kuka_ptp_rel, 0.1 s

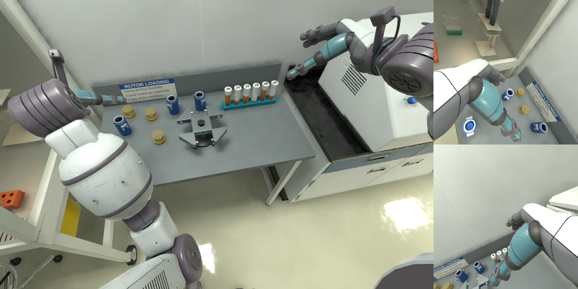R joints 28 66 -8 138 -141 59 -83, 608 -254 1206, 44 63 -64, 87 -48 14, 119, tips 21 -14 152, 30 130 154, 6 130 155. L joints 30 -15 19 137 -20 -99 68, 601 314 1075, 68 -33 -65, -16 -94 31, 119, tips 21 14 152, 30 -130 154, 6 -130 154. Torso joints 534. Base. Camera 142 -6 1500, 56 -4 -83, -6 -100 0

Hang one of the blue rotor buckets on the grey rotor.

SET_base({forward -8.8, left -12.0, turn_left 0.66})
